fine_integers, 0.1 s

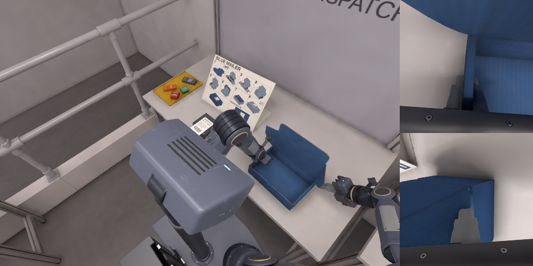R 518 -160 924, 2 71 -71, -1 -71 -71, 0. L 507 123 823, 50 -2 -87, -3 -100 0, 9. Base. Camera -48 -148 1831, 33 50 -80, 76 -65 -9
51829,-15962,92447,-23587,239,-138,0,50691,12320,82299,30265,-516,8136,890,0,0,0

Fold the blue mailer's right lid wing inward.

52024,-13031,93163,-23572,204,-67,24,51006,12369,82056,30157,-330,8709,418,-7,7,3
